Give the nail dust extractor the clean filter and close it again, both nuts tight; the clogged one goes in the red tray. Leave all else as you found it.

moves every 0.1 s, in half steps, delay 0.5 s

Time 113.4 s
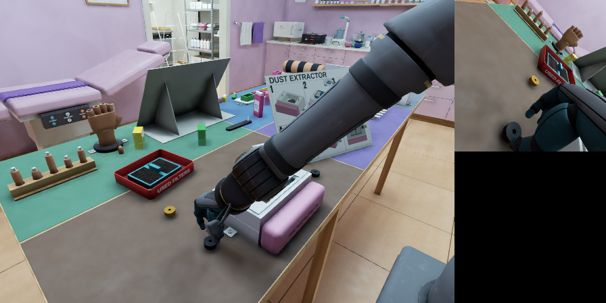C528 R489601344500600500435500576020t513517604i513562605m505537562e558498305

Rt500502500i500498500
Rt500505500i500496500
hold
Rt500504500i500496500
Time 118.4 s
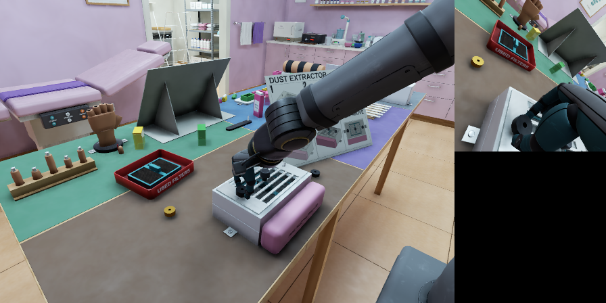C528 R506586361500600501459499591015t512520604i513558605m505537555e574494305

R504502441t503514499
R536500453
R551498484t501501500i500501500m500500503
R558500514t500497500m500500505
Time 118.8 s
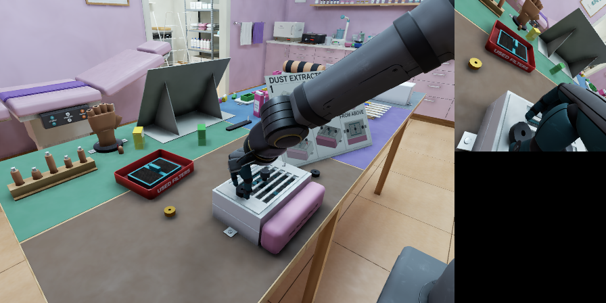C528 R502586362500600500459500591025t511511605i512559605m505537555e570494306

R561502530
R544502554i498492499
R501500566i499486499m500500501
R464500551500502500500i500494499
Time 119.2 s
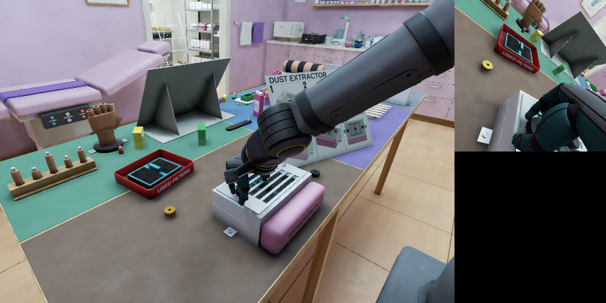C528 R504586355499600501458499591015t513522604i514562606m505537556e575493303

R447500520i499500500m500500501
R443500488t500499501m500500502
R444498473i500502501
R465498450t509504501
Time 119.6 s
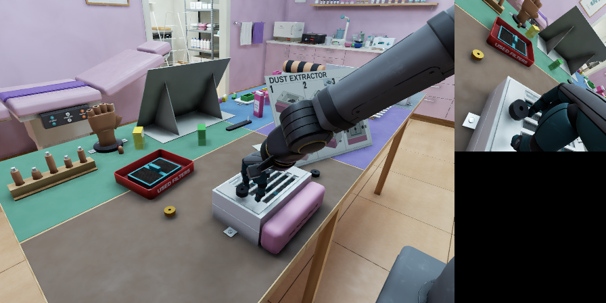C528 R510586364500600500459500591017t513519604i513559605m505537560e576493304

R496500435t514511501
R531500453
R553500485t501503500
R558500514t498500500
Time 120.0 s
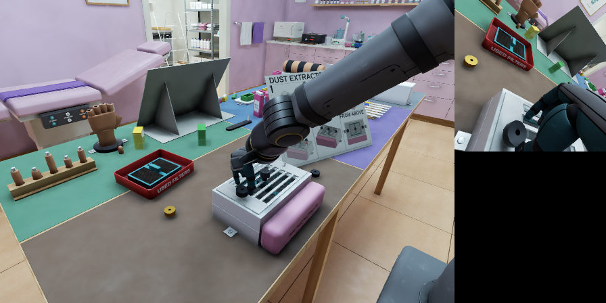C528 R504587364500600500459500591027t502509604i512560605m505537562e570494306

R561502530i499497499
R540502553i498491499
R502500564i499486498
R464500551i500494499
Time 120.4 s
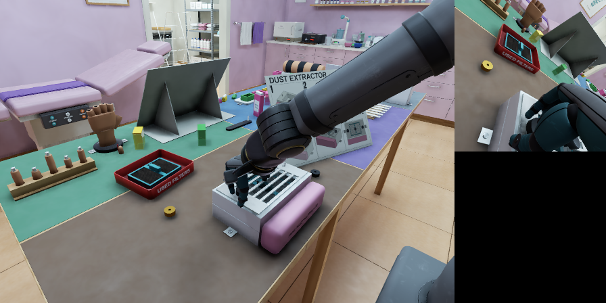C528 R504586355499600501459499591018t515519605i514563606m505537562e574493303

R450500519i500499500
R442500490i500502501
R444498473
R465498450t509504500
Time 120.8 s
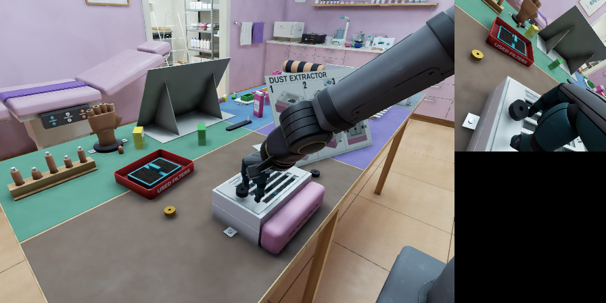C528 R511586362500600501459499591017t513519605i513560605m505537562e576493304

R496498435t514511500
R531500453t509510499
R551500484t502503500
R558500514t498499500
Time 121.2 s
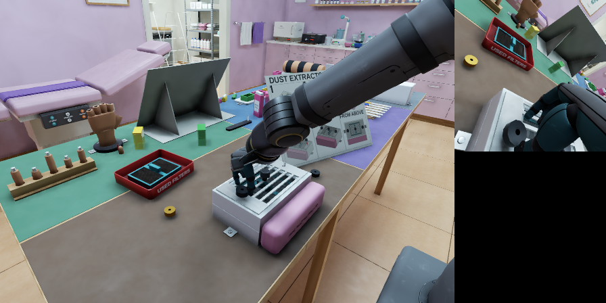C528 R504587364500600500459500591027t502509604i513560606m505537562e570495306

R561502530i499497499
R542502554i498492499
R502500564i499487498
R464500551i499495499
